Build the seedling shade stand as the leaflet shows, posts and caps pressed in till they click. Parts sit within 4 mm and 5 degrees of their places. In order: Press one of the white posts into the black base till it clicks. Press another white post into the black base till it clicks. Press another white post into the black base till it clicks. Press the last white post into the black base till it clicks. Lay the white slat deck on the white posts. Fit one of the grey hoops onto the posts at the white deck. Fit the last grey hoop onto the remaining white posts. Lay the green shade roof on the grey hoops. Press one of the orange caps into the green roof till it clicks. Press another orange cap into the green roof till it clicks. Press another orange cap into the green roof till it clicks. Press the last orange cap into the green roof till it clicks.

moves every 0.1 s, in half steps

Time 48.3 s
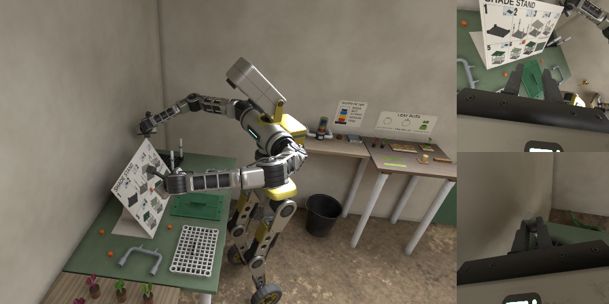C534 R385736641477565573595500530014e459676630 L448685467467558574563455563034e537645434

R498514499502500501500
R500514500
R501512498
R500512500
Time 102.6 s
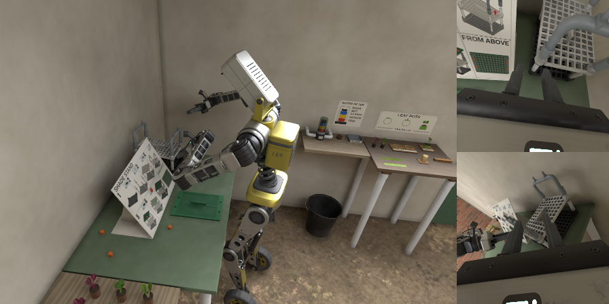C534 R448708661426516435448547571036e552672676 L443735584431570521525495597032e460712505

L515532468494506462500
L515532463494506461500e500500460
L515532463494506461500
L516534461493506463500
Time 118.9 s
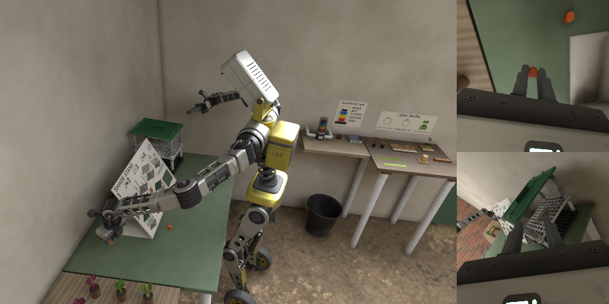C534 R448708661426516435448547571036e552672676 L391753452477597511546501589017e471679444

L515394526497514499500
L519398529495516498500
L522400531495518498500
L524400535493522499500e515474486
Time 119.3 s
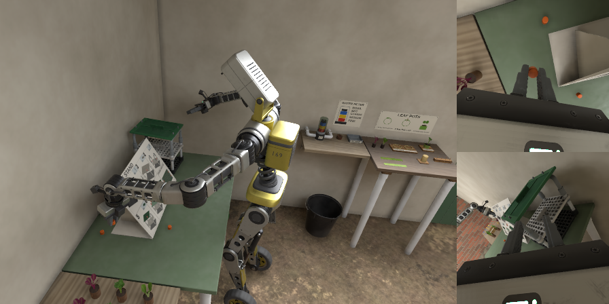C534 R448708661426516435448547571036e552672676 L395731458479597510557504582017e477672439

L527402536492524497500e509476491
L528406542492524497500e504482498
L531410547492524497500e499488503
L533414557492526497500e495486507
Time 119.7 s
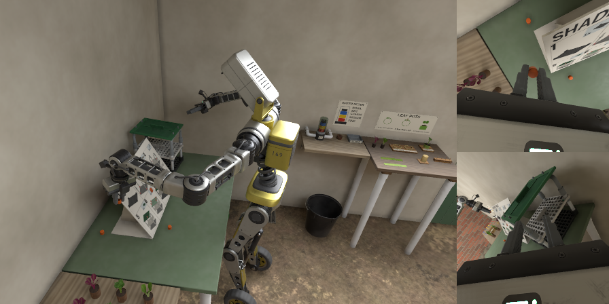C534 R448708661426516435448547571036e552672676 L402711468481598507571508570017e478668437

L535420565494526496500e488482511
L535430574494524496500
L534440581494520496500
L533452588496518497500
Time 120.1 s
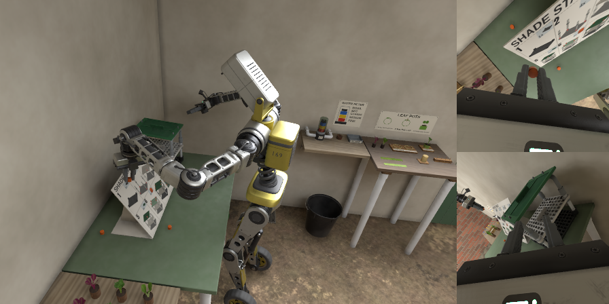C534 R448708661426517435448547571036e552672676 L409696484484599505581510557017e474664441

L533460596499516498500
L531472601499512498500
L530480604499508498500
L528488605501506497500
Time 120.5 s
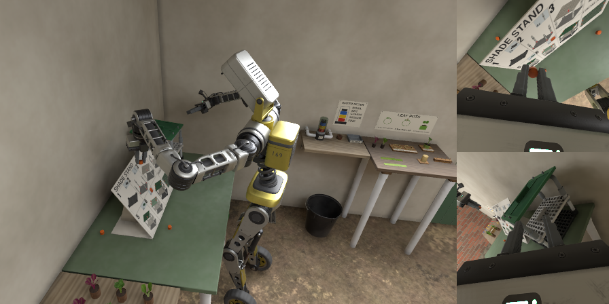C534 R448708661426517435448547571036e552672676 L416690506486599505586510550017e467662448

L525494606e461480551
L523500607504500500500
L521502608504500500500
L521508608506498499500
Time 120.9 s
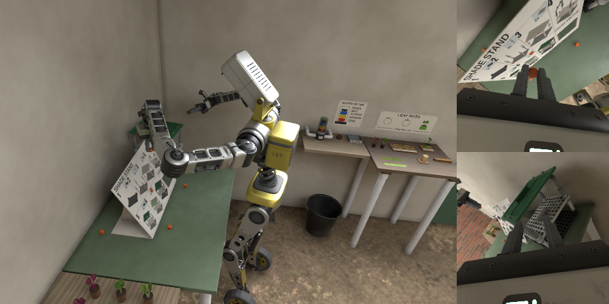C534 R448708661426517435448547571036e552672676 L421690529486599508586508550017e458658460

L521512608506496499500
L518514607506496499500
L517516608507496501500e473494574
L516520606507494501500e477496574
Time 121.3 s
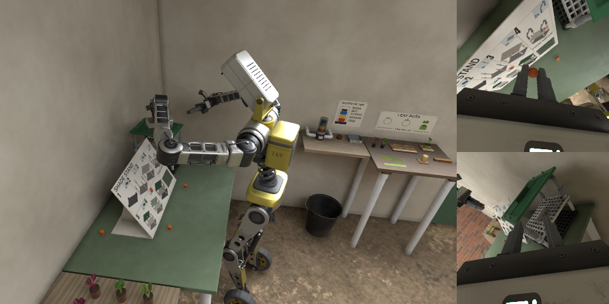C534 R448708661426517435448547571036e552672676 L425694552486598511585506553017e451657476

L517520605507494501500e482496579
L517522605507492501500
L516522606507492501500
L516524606507494501500
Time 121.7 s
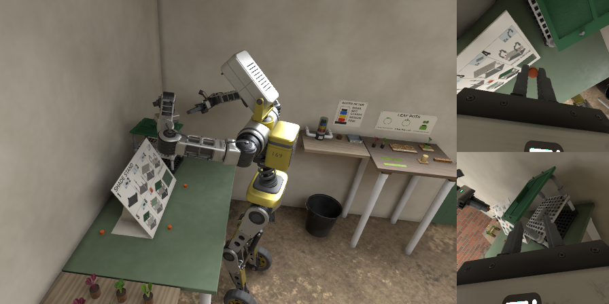C534 R448708661426517435448547571036e552672676 L429698575485598515581503558017e448658494

L516526606507494501500
L516528606507494501500
L516526602507496501500
L515522582e514504571
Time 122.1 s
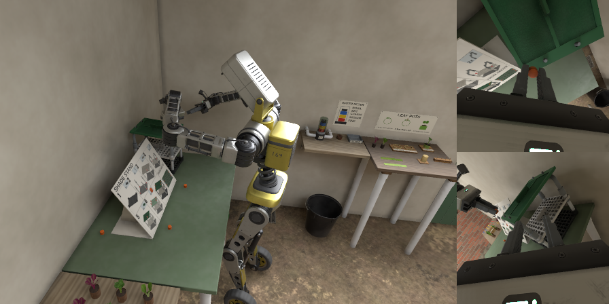C534 R448708661426517435448547571036e552672676 L432704597485597519579501561017e449661514

L511514557504500500500
L504506530503502501500
hold
L500500500
